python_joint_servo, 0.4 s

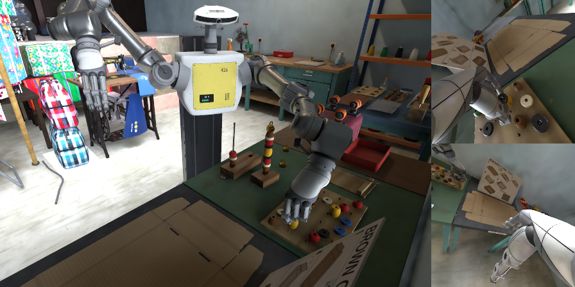R joints 30 147 -46 117 -32 34 162, 423 -473 1079, 0 0 -100, 100 0 0, 104, tips 9 -10 133, 25 112 135, 7 113 135, -11 113 131. L joints 82 13 -52 38 86 -62 -31, 831 -34 837, 1 0 -100, -45 89 -1, 12, tips 17 -32 122, 18 -72 123, 7 -47 75, -11 -45 67. Torso joints 583. Base. Camera 1236 -409 1305, -84 31 -44, 34 94 1
right.servo_j([0.518, 2.569, -0.804, 2.047, -0.567, 0.592, 2.833])
right.gripper.move(0.104)
right.move_thumb(0.009, -0.010, 0.133)
right.move_index(0.025, 0.112, 0.135)
right.move_middle(0.007, 0.113, 0.135)
right.move_ring(-0.011, 0.113, 0.131)
left.servo_j([1.434, 0.233, -0.912, 0.658, 1.500, -1.087, -0.533])
left.gripper.move(0.012)
left.move_thumb(0.017, -0.032, 0.122)
left.move_index(0.018, -0.072, 0.123)
left.move_middle(0.007, -0.047, 0.075)
left.move_ring(-0.011, -0.045, 0.067)
torso.move(0.583)
base.move(0.000, 0.000, 0.000)

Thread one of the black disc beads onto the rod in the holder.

right.servo_j([0.519, 2.569, -0.806, 2.047, -0.567, 0.592, 2.832])
left.servo_j([1.463, 0.232, -0.896, 0.638, 1.516, -1.122, -0.559])
left.gripper.move(0.008)
left.move_thumb(0.016, -0.034, 0.122)
left.move_index(0.018, -0.070, 0.123)
